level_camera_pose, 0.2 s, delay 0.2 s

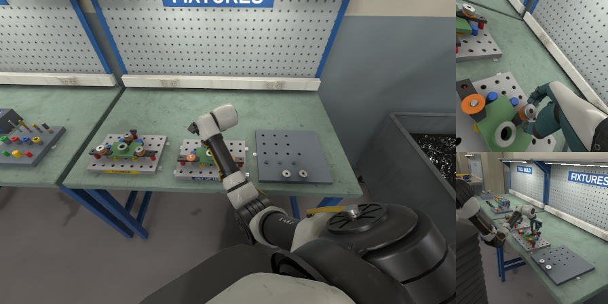R -65 584 553, 0 100 0, -40 0 92, 38, tips 15 20 124, 24 73 126, 6 74 126, -10 40 64, -22 40 59. Base. Head -30 50. Camera 1535, 0 77 64, 100 0 0
R484646388500600500460500592038t500500500i500500500m500500500r500500500l500500500 B500500500 E500500

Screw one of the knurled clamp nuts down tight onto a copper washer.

R484646388500600499403500525035t500503500i500497500m500498500r500500502
